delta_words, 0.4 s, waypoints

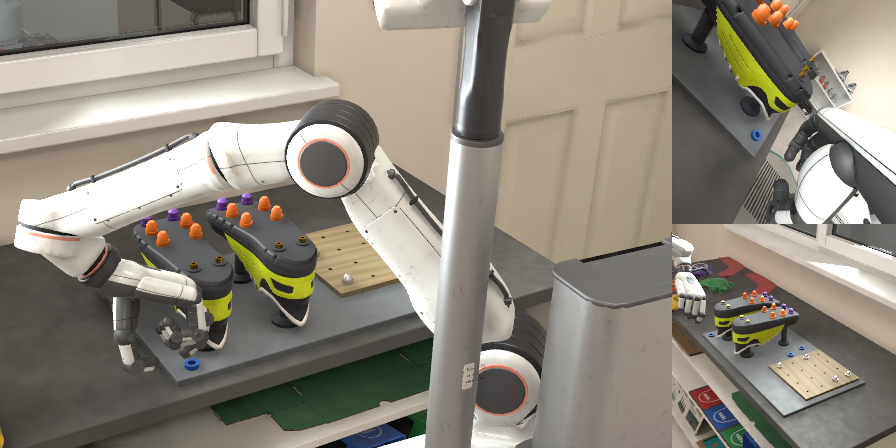R -208 916 1390, 20 96 -18, 81 -6 58, 17, tips 24 39 153, 24 94 155, 9 62 105, -14 57 93, -30 56 84. Base. Camera 981, 2 44 90, 100 -4 0

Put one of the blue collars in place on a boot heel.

R right 4 down 4 away 17 tipaway 5 cw 9 tipleft 2 close 13t501512497i502486496m500500498r500501498l501500498
